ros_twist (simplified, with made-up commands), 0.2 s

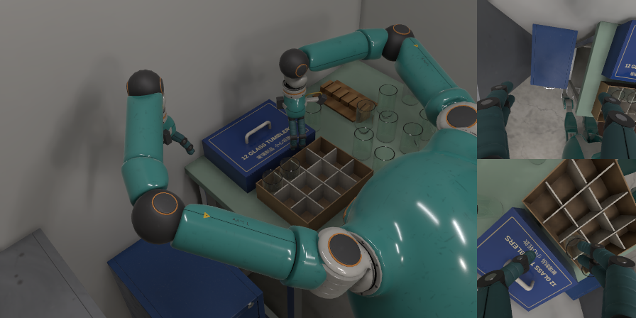R 469 -117 953, -1 1 -100, -77 64 1, 65, tips 0 -41 145, 12 40 147, -12 41 147. L 540 255 1075, 0 0 -100, 0 -100 0, 126, tips 0 75 145, 12 -74 147, -12 -74 147. Base. Camera -235 689 1968, 53 -45 -72, -70 -70 -8

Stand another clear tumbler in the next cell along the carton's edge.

right_twist: {linear: {x: 0.102, y: -0.206, z: 0.001}, angular: {x: 0.00, y: 0.00, z: 0.00}}
right_gripper: {position: 0.065}
right_thumb: {thumb_x: 0.000, thumb_y: 0.000, thumb_z: 0.000}
right_index: {index_x: 0.000, index_y: 0.000, index_z: 0.000}
right_middle: {middle_x: 0.000, middle_y: 0.000, middle_z: 0.000}
left_twist: {linear: {x: 0.000, y: 0.000, z: 0.000}, angular: {x: 0.00, y: 0.00, z: 0.00}}
left_gripper: {position: 0.126}
left_thumb: {thumb_x: 0.000, thumb_y: 0.000, thumb_z: 0.000}
left_index: {index_x: 0.000, index_y: 0.000, index_z: 0.000}
left_middle: {middle_x: 0.000, middle_y: 0.000, middle_z: 0.000}
cmd_vel: {linear: {x: 0.000, y: 0.000}, angular: {z: 0.00}}
